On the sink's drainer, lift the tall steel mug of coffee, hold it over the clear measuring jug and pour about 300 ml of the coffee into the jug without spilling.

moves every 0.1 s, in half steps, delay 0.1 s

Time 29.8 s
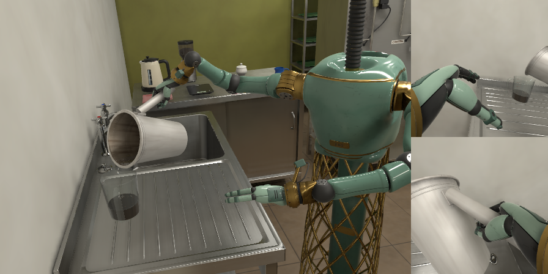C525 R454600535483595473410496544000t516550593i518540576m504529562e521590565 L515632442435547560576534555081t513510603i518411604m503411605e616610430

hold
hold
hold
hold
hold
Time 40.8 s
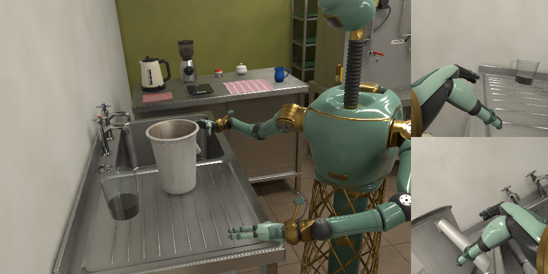C525 R481644583468505405408473529080t513489603i517588604m503589605e546644574 L516661442435547560576534555081t513510603i518411604m503411605e616640431

hold
hold
hold
hold
hold
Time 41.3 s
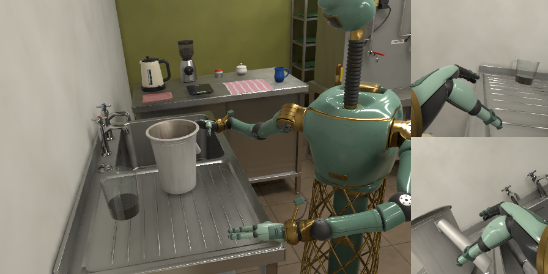C525 R481644583468505405408473529080t513489603i517588604m503589605e546644574 L516661442435547560576534555081t513510603i518411604m503411605e616640431

hold
hold
hold
hold
hold
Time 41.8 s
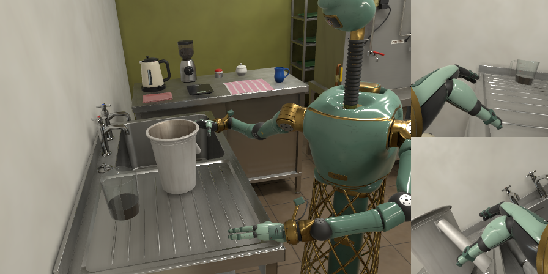C525 R481644583468505405408473529080t513489603i517588604m503589605e546644574 L516661442435547560576534555081t513510603i518411604m503411605e616640431

hold
hold
hold
hold
hold
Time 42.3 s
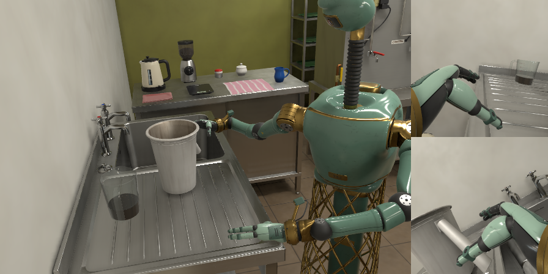C525 R481644583468505405408473529080t513489603i517588604m503589605e546644574 L516661442435547560576534555081t513510603i518411604m503411605e616640431

done
